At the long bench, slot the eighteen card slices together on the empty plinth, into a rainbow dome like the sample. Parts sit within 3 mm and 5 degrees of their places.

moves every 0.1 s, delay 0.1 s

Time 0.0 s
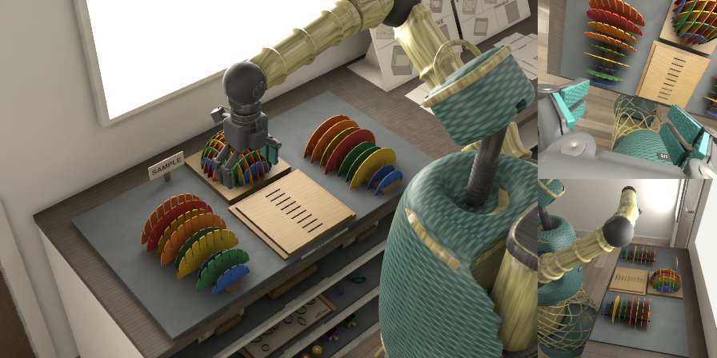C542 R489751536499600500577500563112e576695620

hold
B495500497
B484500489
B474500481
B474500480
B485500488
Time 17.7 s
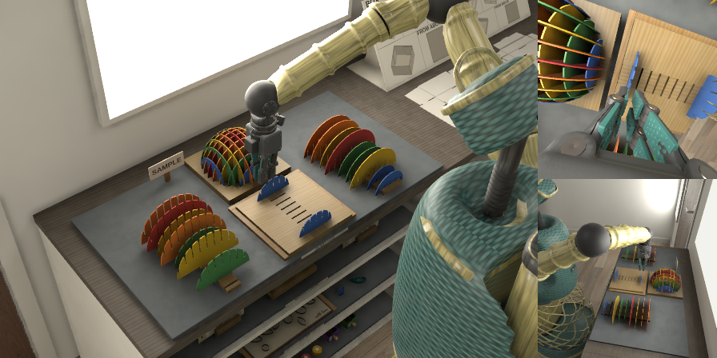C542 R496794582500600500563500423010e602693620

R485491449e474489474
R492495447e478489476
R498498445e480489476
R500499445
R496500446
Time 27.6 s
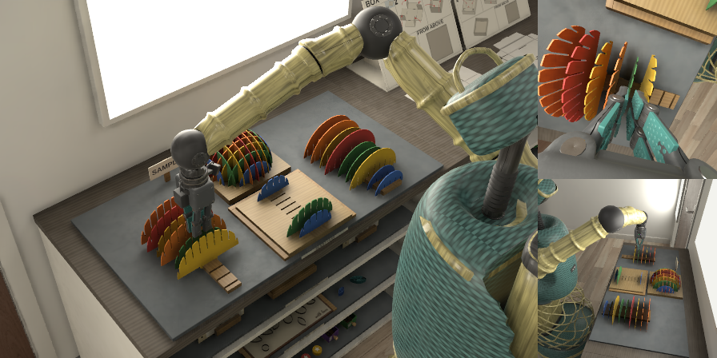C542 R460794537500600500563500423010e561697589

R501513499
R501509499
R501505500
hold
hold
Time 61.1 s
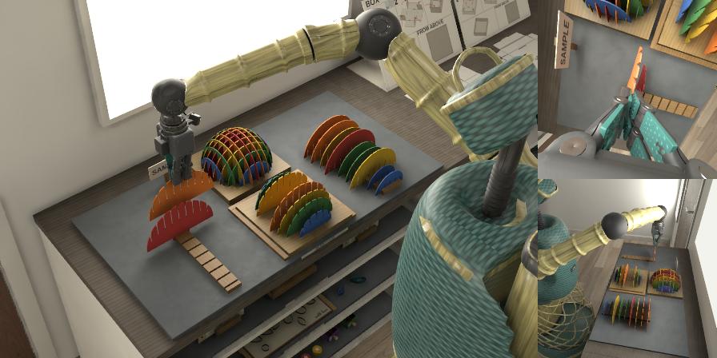C542 R451775567499600500563501423001e568698599

R546474508e541475518
R551482501e543477518
R554491495e543480517
R554497492e542482515
R555504492
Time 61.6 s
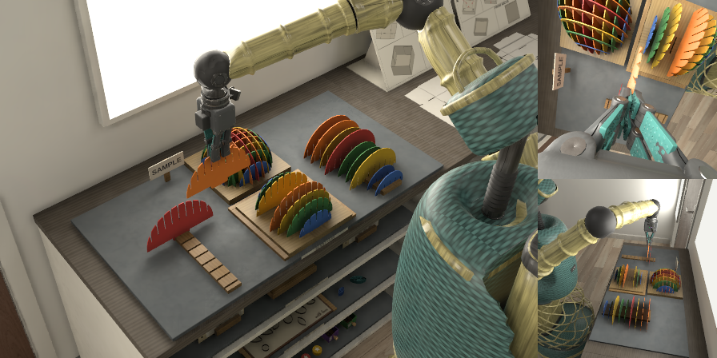C542 R474764569499600501563501423001e587687606

R554508496
R552517503
R548525510
R541532517
R534535520
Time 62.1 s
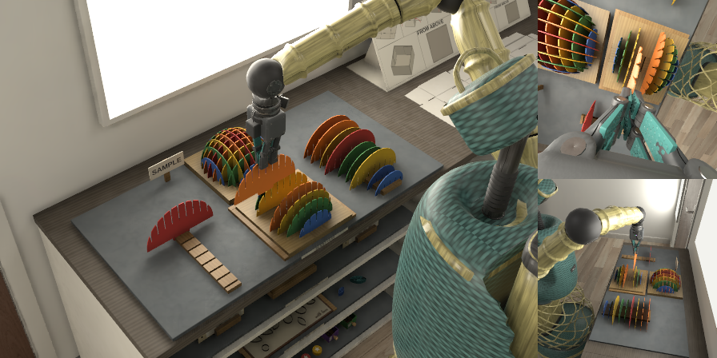C542 R502771569499600501563501423001e609683615

R525533518
R517527513
R508519506
R503514502
R500507500
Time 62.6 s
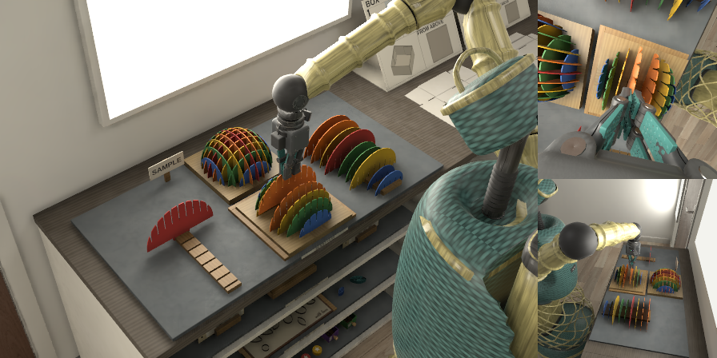C542 R514787577500600500563500423001e617689623

hold
hold
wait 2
R500501500
R500503500
R500505500
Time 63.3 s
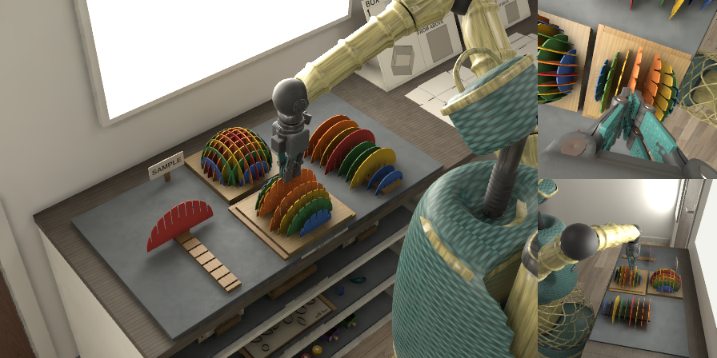C542 R514789577500600500563500423001e617689624

R500505499
R500505499
R500506500
R500506500
R501506500500500500510
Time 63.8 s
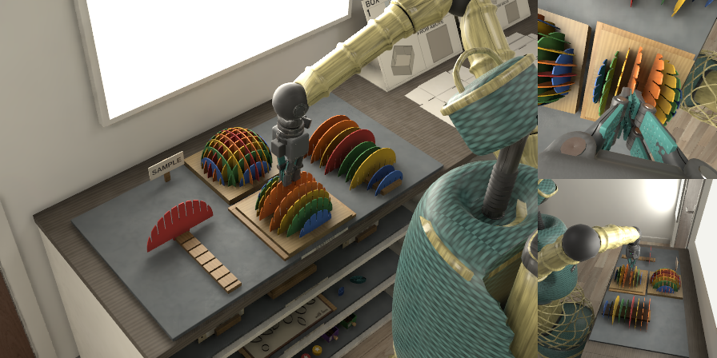C542 R514792577500600500563500423001e615691624

hold
R500501500
hold
hold
R500500499500500500492
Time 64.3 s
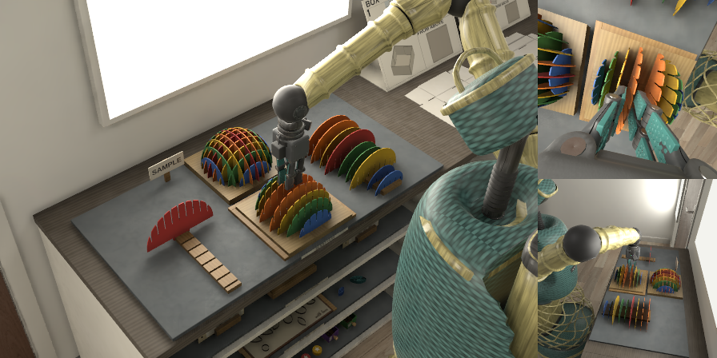C542 R514793577500600500563500423016e615691625

hold
hold
hold
R500500500
hold
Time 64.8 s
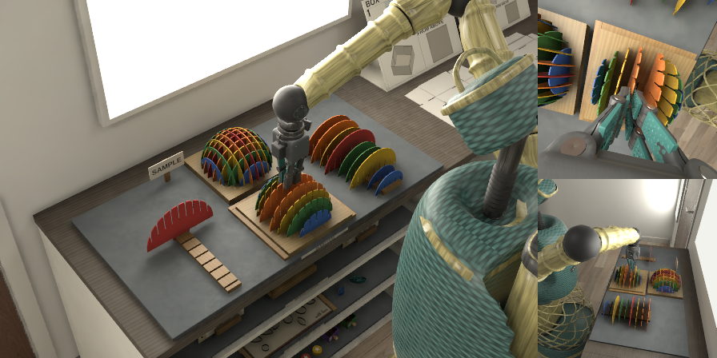C542 R514793577500600500563500423006e615691624

R500499500
R500494500
R499488499500500500504
R496484496
R491484492
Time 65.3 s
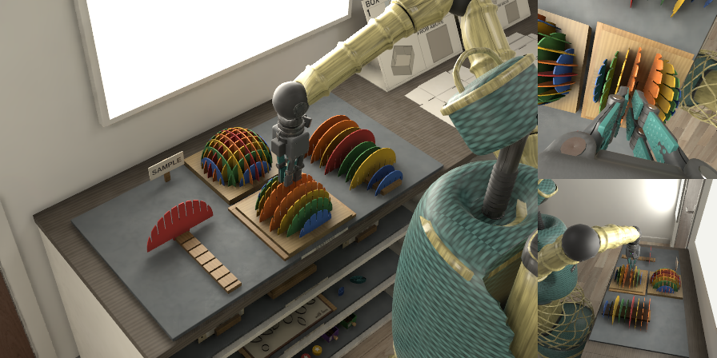C542 R514789576500600500563500423010e616689624

R480488485e481493487
R469492479e469495483
R459495478e460500481
R453496481e457504482
R450497487e458508483
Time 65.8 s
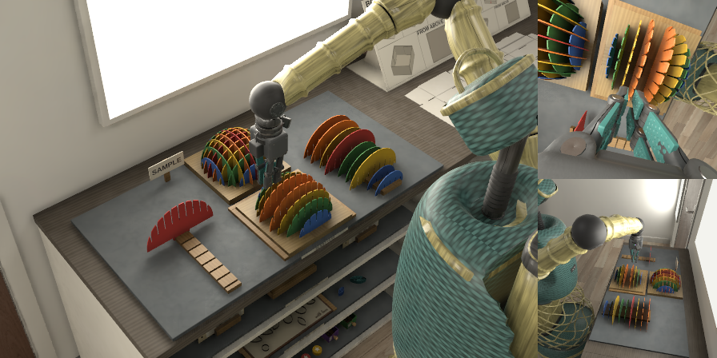C542 R496784567500600500563500423010e599688615

R449498493e459511484
R449500498e461514485
R448501500e462516484
R448501497e461517481
R449500492e461516478
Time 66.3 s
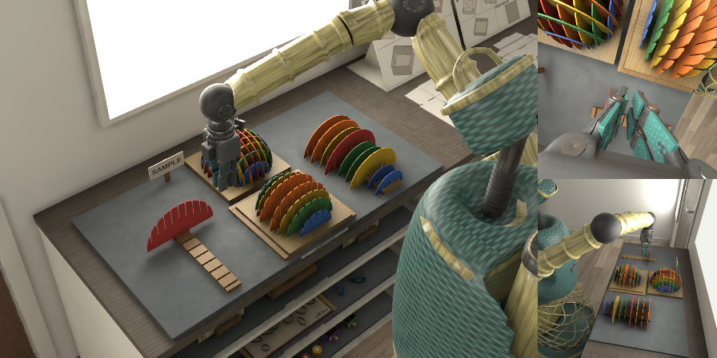C542 R471784565501600500563499423010e581694608

R451500484e461515474
R456501479e463514472
R464502478e470512475
R474503481e478510480
R486506489e487507489
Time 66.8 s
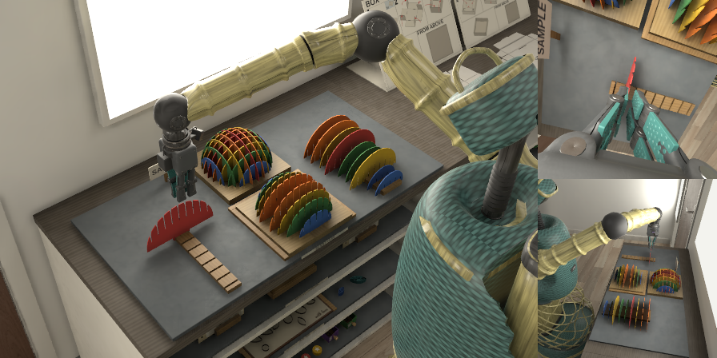C542 R448784556501600500563500423010e561703595

R495508496e495504497
R499506500
hold
hold
hold
hold
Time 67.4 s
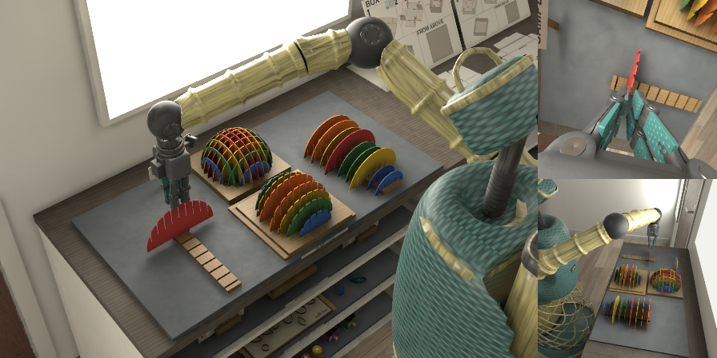C542 R446787554500600500563500423010e557705592

R500503500
R500507499
R500512499
R500514500
R500512500
R501509500
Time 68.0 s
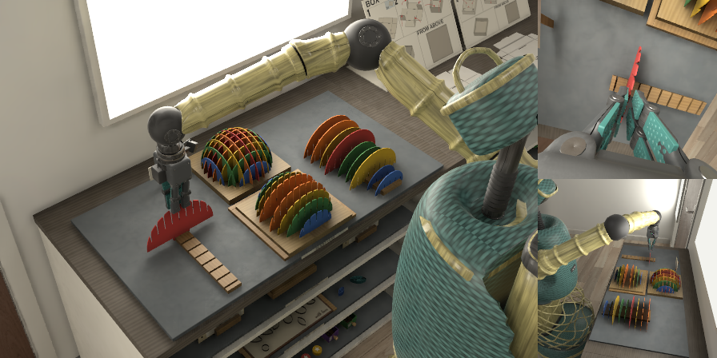C542 R446792554500600500563500423010e556707592

R501505500
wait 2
R500500499500500500490
hold
R500500500
hold
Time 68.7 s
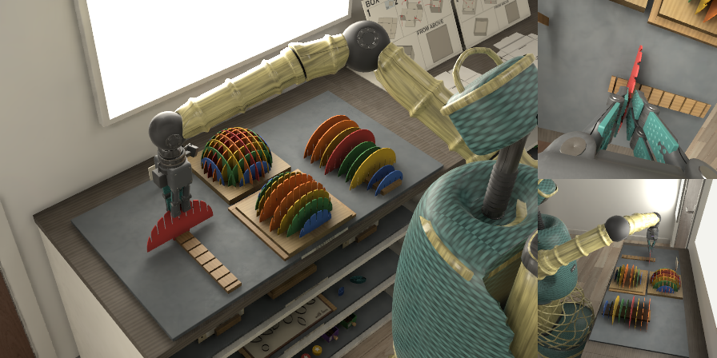C542 R446794554500600500563500423010e556708593

hold
hold
hold
hold
R500496500
R500490500
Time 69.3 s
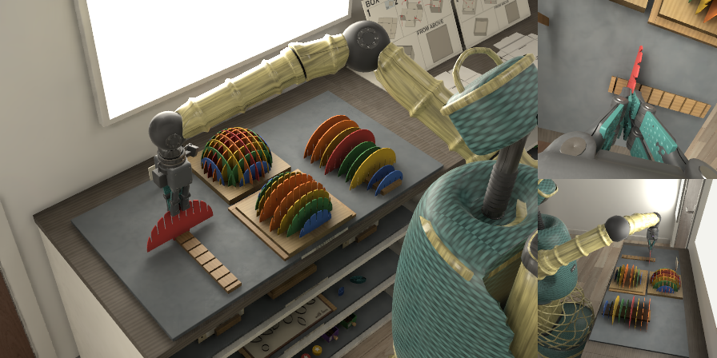C542 R446794554500600500563500423001e556708593

R504481502
R509472507
R516464513
R522459518e527476511
R528457520e532474513
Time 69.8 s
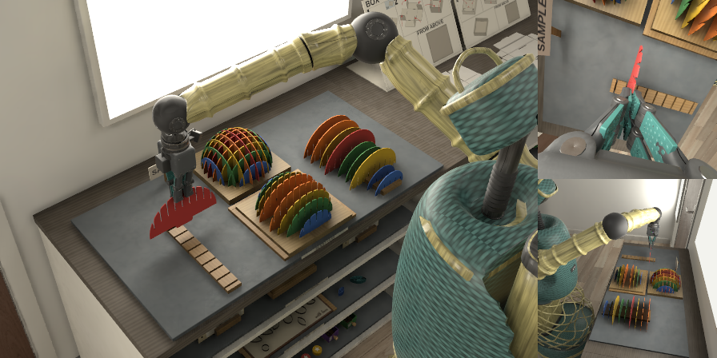C542 R450783557499600500563501423002e561702595

R534459517e536475516
R541466513e539476517
R547476507e542477517
R552485500e543479517
R555493495e543482516
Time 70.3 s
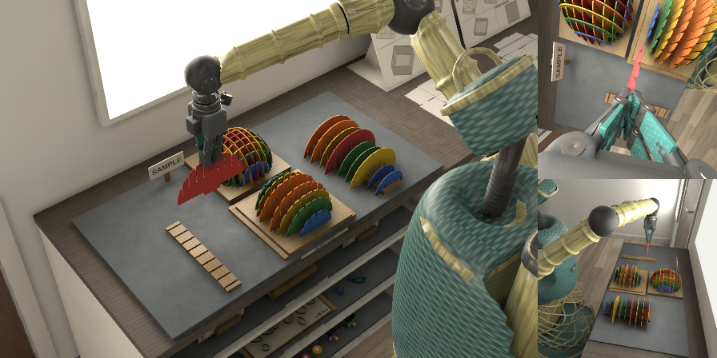C542 R469764564499600501563501423002e582688603

R556500494e542485515
R555507496e541490516
R552514502e539495517
R549524508
R543532514
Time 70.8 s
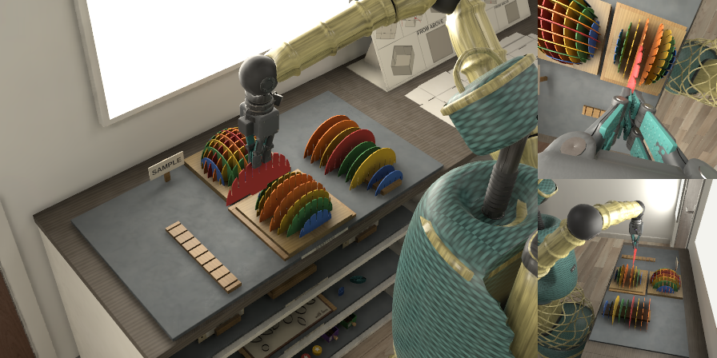C542 R499765563499600501563501423002e605681612

R536537520
R528536520
R520532515
R512524509
R505517504
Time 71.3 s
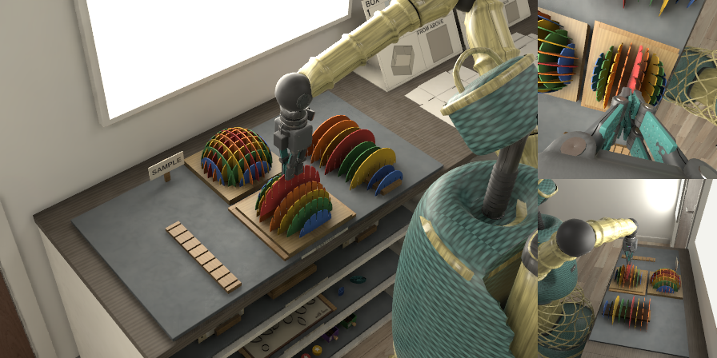C542 R517784572500600500563500423002e619688623

R501510501
hold
hold
hold
R500501499
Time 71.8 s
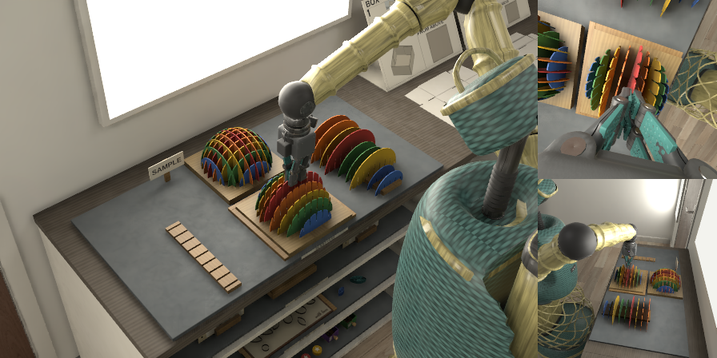C542 R518788573500600500563500423002e618688624

R500503499
R499505500
R499505500
R500506500
R501506499
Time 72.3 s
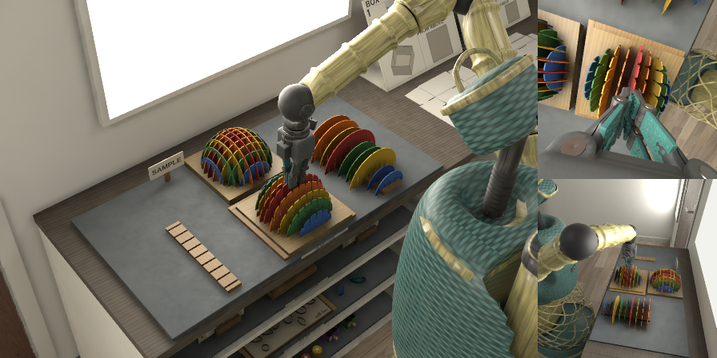C542 R518790573500600500563500423002e617689624

R500505499
R500505500500500500510
R500504500
hold
hold
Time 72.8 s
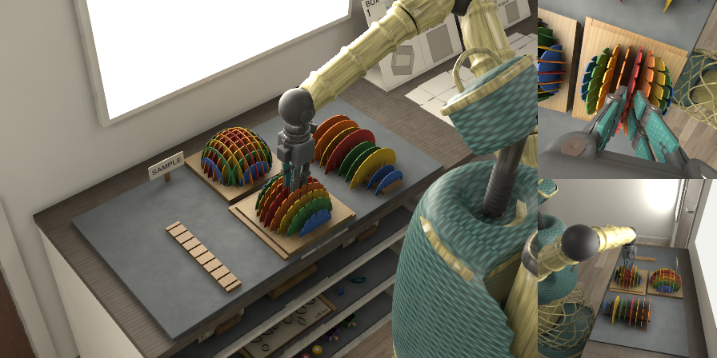C542 R518793573500600500563500423016e617690624

hold
R500500500500500500492
hold
hold
hold
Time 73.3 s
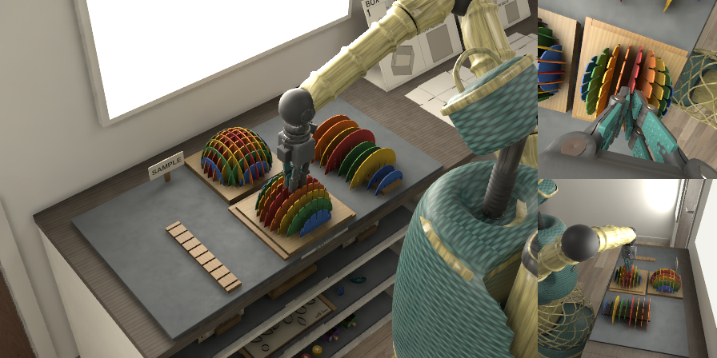C542 R518793573500600500563500423006e617690624

hold
hold
hold
hold
hold
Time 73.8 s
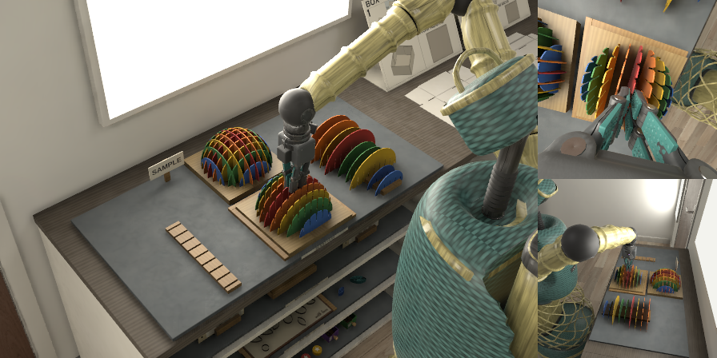C542 R518793573500600500563500423006e617690624

hold
hold
hold
hold
hold
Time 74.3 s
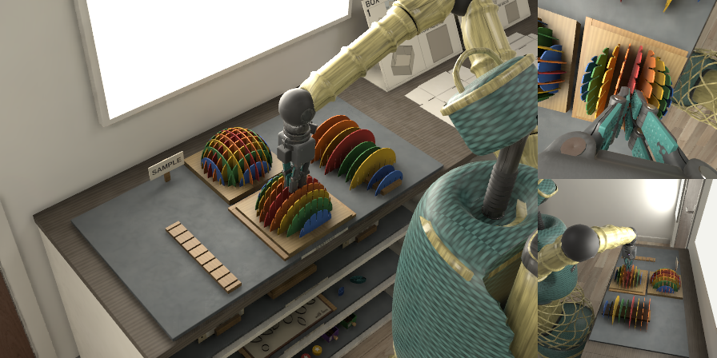C542 R518793573500600500563500423006e617690624

hold
R499494499
R500488500500500500504
R503485502
R508486506
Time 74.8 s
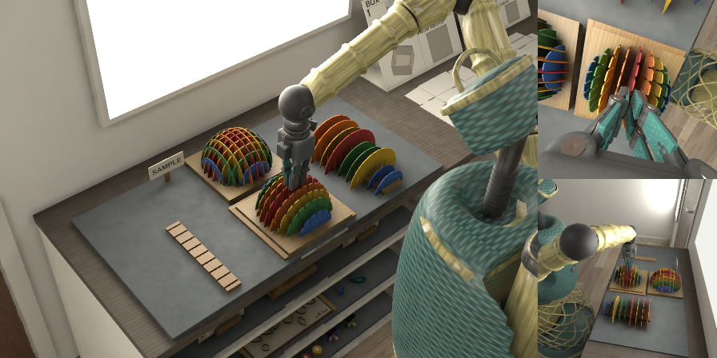C542 R518789573500600500563500423010e619689624

R518491514
R528496521
R538499523
R544499520
R549499515
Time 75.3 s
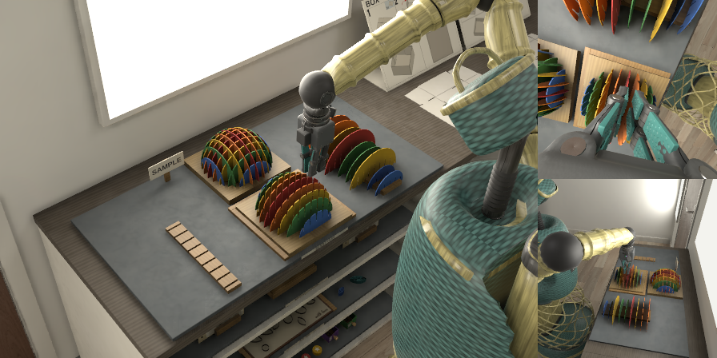C542 R534786583499600500563501423010e639690629

R551500510
R551501506
R551502505
R550505507
R549509511
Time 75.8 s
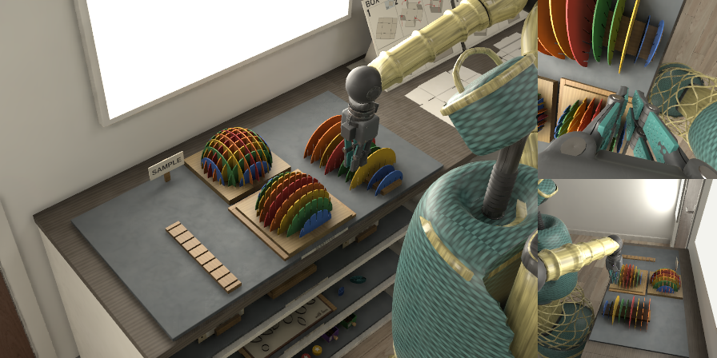C542 R559787587499600500563501423010e662693631

R546514517
R542518521
R534520521
R526519519
R514516511
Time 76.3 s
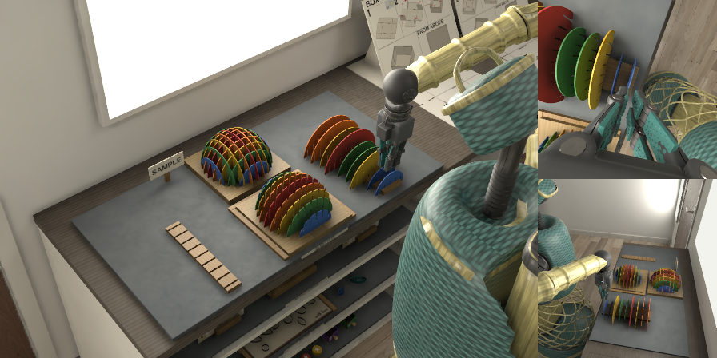C542 R581795596499600500563501423010e690705632

R505513504500500499500
R501507501
R500502500
hold
hold
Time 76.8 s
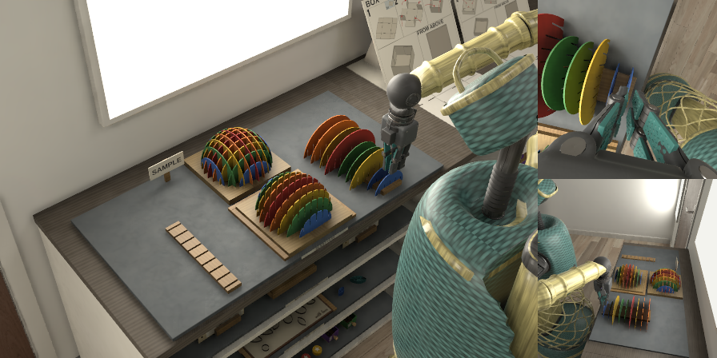C542 R584800599500600500563500423010e694710633

R499503500
R499507501
R499511501
R499513501
R500512500
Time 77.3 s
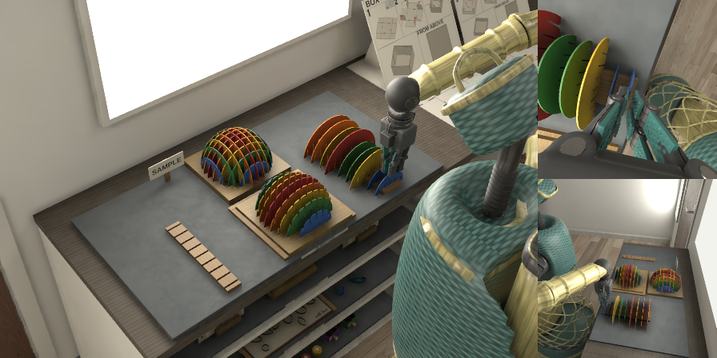C542 R583803599500600500563500423010e693710634

R500509499500500500490
hold
hold
R500500500
R500499500
R499494500
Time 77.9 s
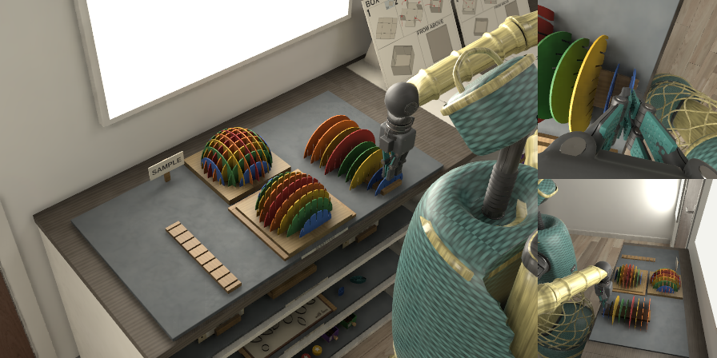C542 R583807599500600500563500423002e692712635

R499487499
R495480496
R490475492
R482469486
R474465479
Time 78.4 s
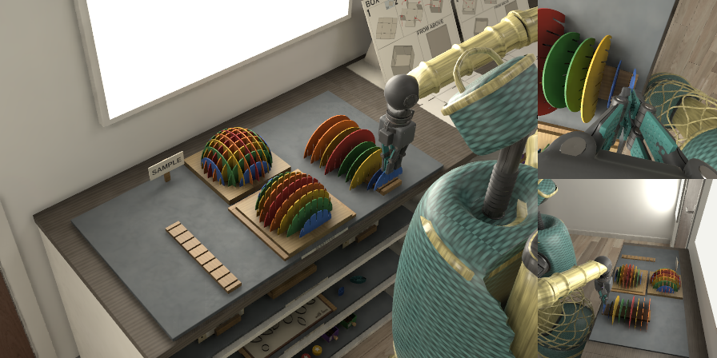C542 R581797597500600500563500423002e689704632

R470463476
R468464475500499500500e465473492
R465469476500491500500
R461475477499483500500
R459482479499476500500
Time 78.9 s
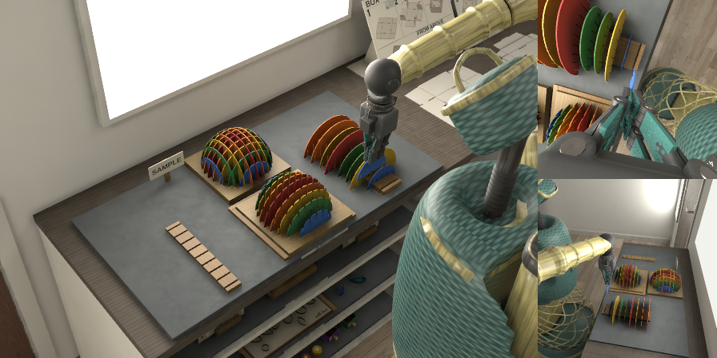C542 R564779584500600501570500429002e668690628

R460489481499472501500
R462495483499471501500
R463498485500471501500
R463500486500471501500
R463500486500471501500
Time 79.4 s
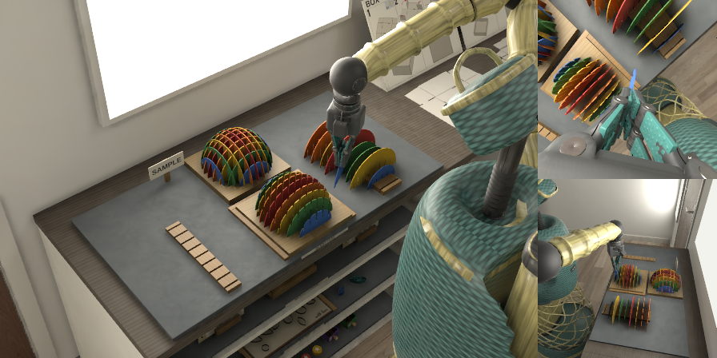C542 R545774575500600500595500467002e648690629

R464501487500471500500
R464501487500471500500
R463500486499471501500
R462500485499471501500
R460501485500471501500
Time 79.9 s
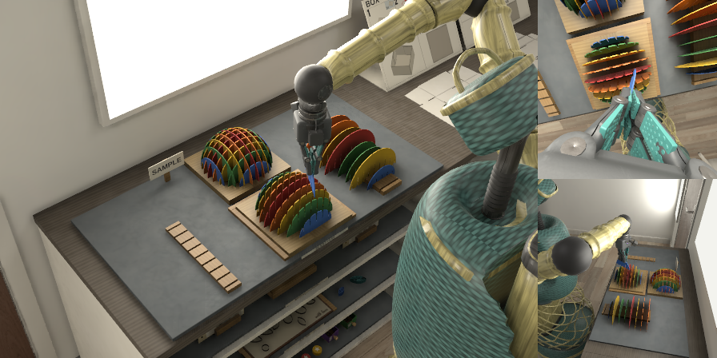C542 R525774568500600500598500522002e625695630

R458503484500472501500
R460506485500478501500
R466510487500485501500
R479516491500492501500
R491520496
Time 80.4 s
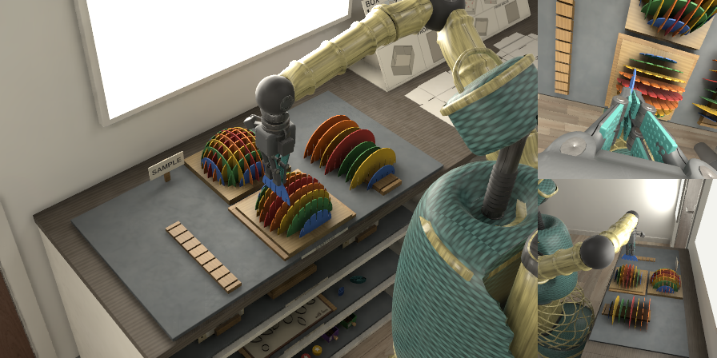C542 R502777560500600500578500563002e600704627

R499517500
R501512500500500500500
R500507500
hold
hold
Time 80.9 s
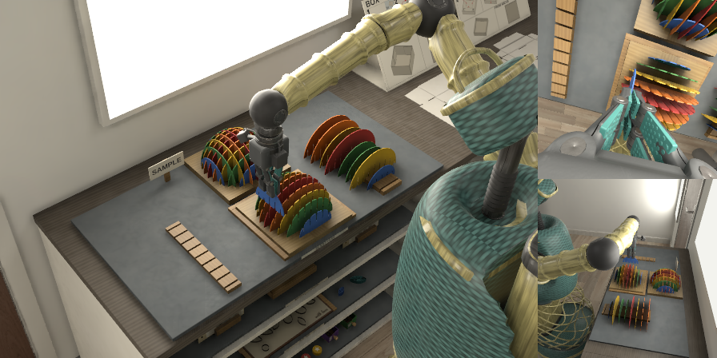C542 R501784559500600500577500564002e599706627

hold
hold
R499502500
R499506500
R499509500501500500500
R499509500
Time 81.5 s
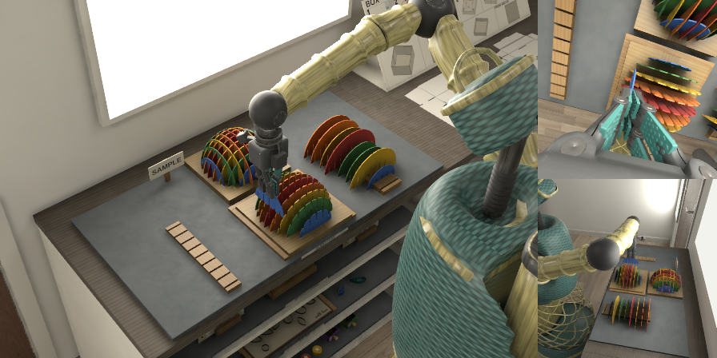C542 R501785560500600500577500564002e598707628

R500510500
R500512500
R500515500
R500516499
R500513499
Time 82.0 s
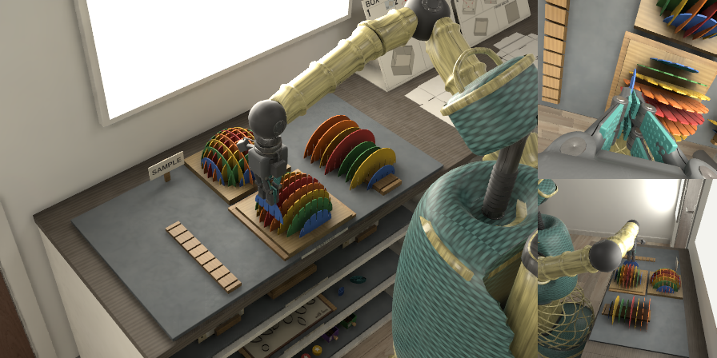C542 R501792560500600501577500563002e596709628

R500508500
R500504500
hold
hold
hold
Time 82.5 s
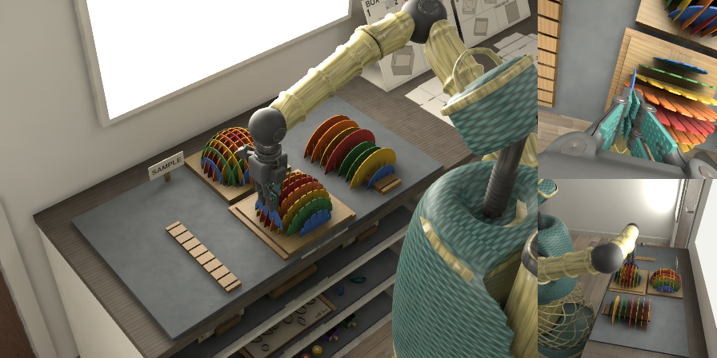C542 R501796559499600501577500564002e595711628

R500500500500500500510
hold
R501496500500500500503
R502491500
R505484499500500500495
R511478497
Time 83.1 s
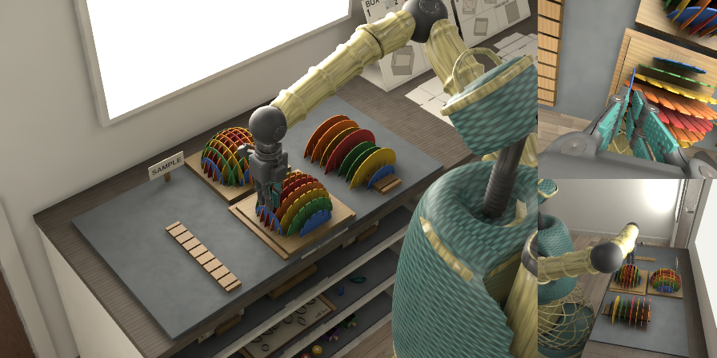C542 R501794560499600501577500563006e596710628

R523478502500504500500
R536484513500512500500
R543491523500519500500
R545496528500525499500
R544498528499528499500
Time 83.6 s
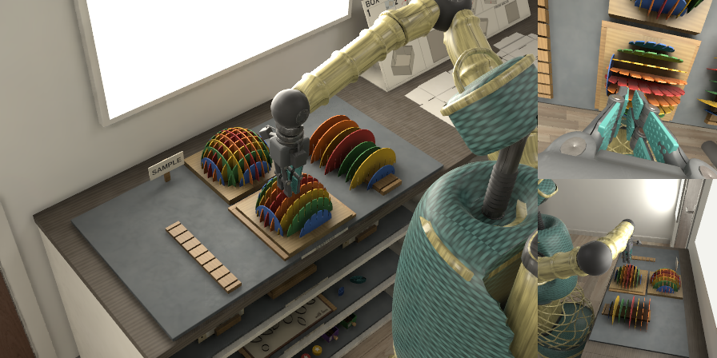C542 R518785566499600501589500546009e618702633

R543499527500529499500
R542500527500530499500
R540500526500530499500
R539500526500530499500
R539500526500530499500
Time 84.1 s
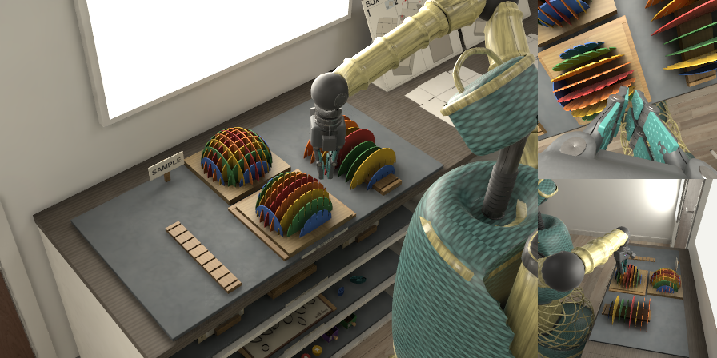C542 R538785579500600500600500499009e641700636

R539500525500530500500
R540500526500529500500
R542500527501529499500
R543500528501529499500
R542505528500526499500
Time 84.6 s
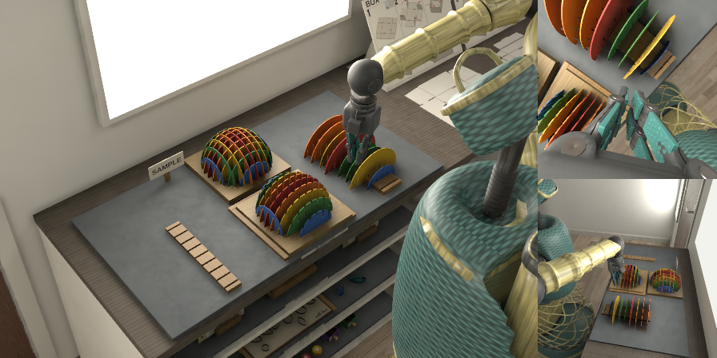C542 R563785594499600500581501442009e676701634

R540513527500520499500
R531523521500513499500
R518532511
R507532504501501499500
R501524501
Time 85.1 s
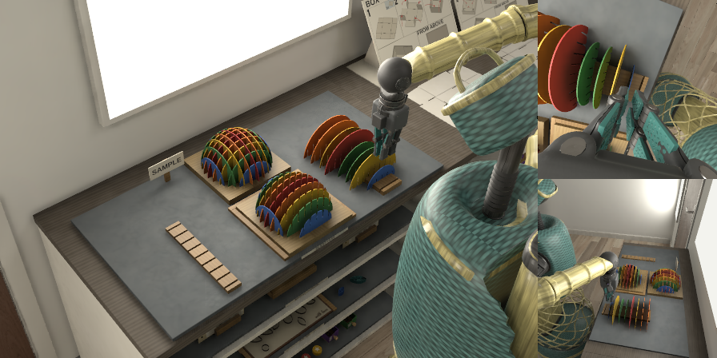C542 R579796605499600499563500423009e692711635

R499513500
hold
hold
hold
R500505500
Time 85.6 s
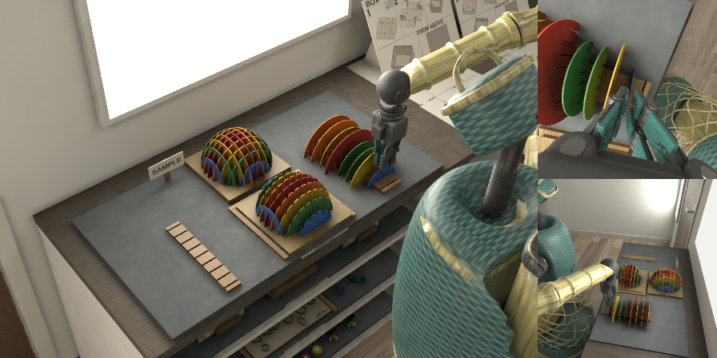C542 R579801605500600500563500423009e690712635

R500510500e497506504
R500512499e497507505
R500510499500500500490
R500506499
hold
